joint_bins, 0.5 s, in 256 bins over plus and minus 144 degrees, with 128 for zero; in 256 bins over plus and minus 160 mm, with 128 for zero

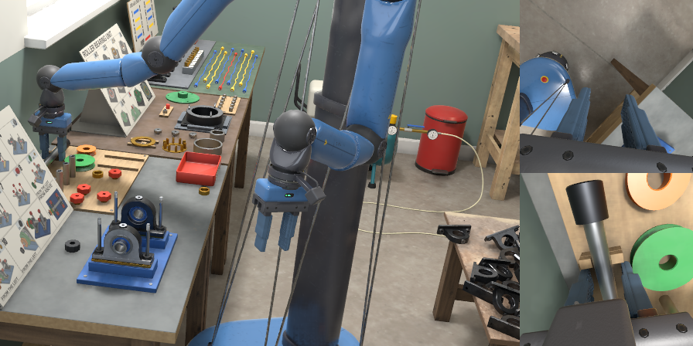R joints 52 28 49 0 -78 87, 389 -614 26, -1 0 -100, -66 75 1, 37. L joints 10 -4 120 0 -108 -119, 419 276 179, 13 2 -99, 94 -32 12, 40. Torso joints 781. Base. Camera 1267 1032 832, -66 -63 -41, -72 69 9

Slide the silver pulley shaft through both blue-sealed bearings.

128 128 129 128 127 128 1 128 128 128 128 128 128 110 128 128 128 128
